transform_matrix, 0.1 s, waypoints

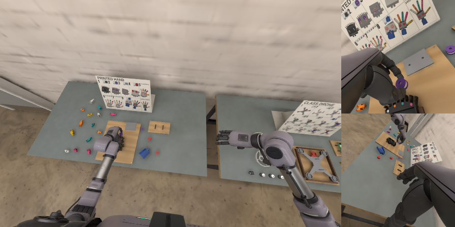R 340 -300 299, 0 1 -100, 18 98 1, 96, tips 15 -12 123, 26 105 124, 5 106 125, -16 106 122, -40 102 103. L 370 411 80, 0 0 -100, -98 -20 0, 5, tips 14 -33 124, 22 -62 125, 5 -45 63, -12 -42 56, -28 -40 51. Base. Camera 218 6 944, 39 4 -92, 11 -99 0
right matrix: -0.984 0.176 0.002 0.340 0.176 0.984 0.006 -0.300 -0.001 0.006 -1.000 0.299; gripper: 0.096; thumb: 0.015 -0.012 0.123; index: 0.026 0.105 0.124; middle: 0.005 0.106 0.125; ring: -0.016 0.106 0.122; little: -0.040 0.102 0.103
left matrix: 0.203 -0.979 0.002 0.370 -0.979 -0.203 0.001 0.411 -0.001 -0.002 -1.000 0.080; gripper: 0.005; thumb: 0.014 -0.033 0.124; index: 0.022 -0.062 0.125; middle: 0.005 -0.045 0.063; ring: -0.012 -0.042 0.056; little: -0.028 -0.040 0.051
base: 0.000 0.000 0.000

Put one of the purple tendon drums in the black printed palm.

right matrix: -0.983 0.183 0.001 0.340 0.183 0.983 0.002 -0.299 -0.001 0.002 -1.000 0.299
left matrix: 0.191 -0.982 -0.001 0.317 -0.982 -0.191 0.001 0.464 -0.001 0.001 -1.000 0.078; gripper: 0.000; thumb: 0.016 -0.045 0.120; index: 0.021 -0.050 0.121; middle: 0.005 -0.044 0.064
base: 0.000 0.000 -0.001
